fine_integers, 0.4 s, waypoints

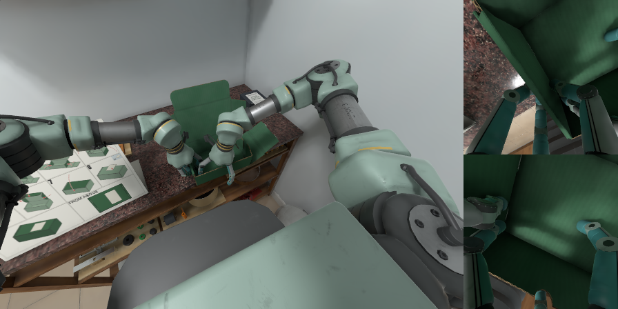R 434 -120 845, 5 24 -97, -12 -96 -24, 125, tips 0 -70 147, 62 36 146, -61 35 146. L 473 -17 857, 1 -11 -99, 2 -99 11, 9, tips 0 24 146, 6 -3 147, -6 -3 147. Base. Head -24 51. Camera 92 -32 1391, 57 -25 -78, -41 -91 0
43356,-11975,84467,-28951,1819,-486,12509,0,-7017,14651,6159,3582,14632,-6076,3519,14634,47323,-1668,85719,30311,247,69,940,0,2434,14625,602,-332,14693,-607,-324,14690,0,0,0,-4218,8981

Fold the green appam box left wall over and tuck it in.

43170,-11896,83649,-28755,1733,69,12169,0,-7011,14652,5836,3177,14837,-6115,3529,14626,47421,-1696,85461,30360,243,86,3327,0,-801,12841,-2912,1690,11094,2904,1681,11099,-2,1,-1,-4215,8981
